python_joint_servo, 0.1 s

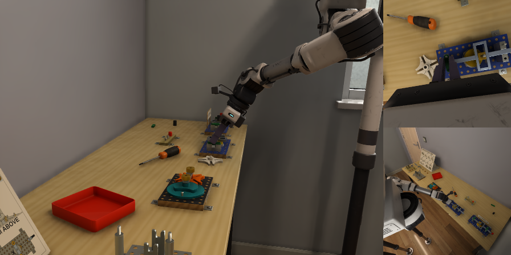R joints -108 88 123 139 147 56 -67, 552 211 54, 48 15 -86, 29 -96 -1, 11. Torso joints 622. Base. Camera 108 1233 350, 45 -87 -23, -89 -46 3
arm.servo_j([-1.881, 1.532, 2.153, 2.422, 2.570, 0.970, -1.165])
arm.gripper.move(0.011)
torso.move(0.622)
base.move(0.000, 0.000, 0.000)

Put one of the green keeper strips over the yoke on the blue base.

arm.servo_j([-1.880, 1.530, 2.155, 2.421, 2.572, 0.970, -1.165])
arm.gripper.move(0.025)
